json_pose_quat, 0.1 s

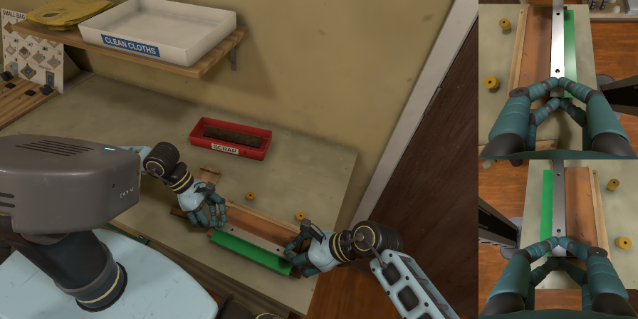R 333 -223 868, 3 61 -79, 100 -5 0, 0, tips 19 -6 130, 19 7 130, -19 6 129, -19 -7 129. L 344 -9 867, -3 -61 -79, -100 5 -1, 0, tips 18 6 130, 19 -7 130, -19 -4 130, -19 9 130. Base. Camera -8 -245 1538, 63 29 -72, 40 -91 -2
{"right": {"position": [0.333, -0.223, 0.868], "rotation": [0.224, -0.686, -0.653, -0.233], "gripper": 0.000, "thumb": [0.019, -0.006, 0.130], "index": [0.019, 0.007, 0.130], "middle": [-0.019, 0.006, 0.129], "ring": [-0.019, -0.007, 0.129]}, "left": {"position": [0.344, -0.009, 0.867], "rotation": [0.230, 0.652, -0.688, 0.223], "gripper": 0.000, "thumb": [0.018, 0.006, 0.130], "index": [0.019, -0.007, 0.130], "middle": [-0.019, -0.004, 0.130], "ring": [-0.019, 0.009, 0.130]}, "base": [0.000, 0.000, 0.000]}

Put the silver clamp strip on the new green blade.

{"right": {"position": [0.332, -0.220, 0.858], "rotation": [0.227, -0.684, -0.652, -0.235], "thumb": [0.019, -0.004, 0.129], "index": [0.019, 0.004, 0.129], "middle": [-0.019, 0.005, 0.129], "ring": [-0.019, -0.005, 0.129]}, "left": {"position": [0.342, -0.011, 0.857], "rotation": [0.233, 0.650, -0.687, 0.226], "thumb": [0.018, 0.004, 0.130], "index": [0.019, -0.004, 0.129], "middle": [-0.019, -0.001, 0.129], "ring": [-0.019, 0.007, 0.129]}}
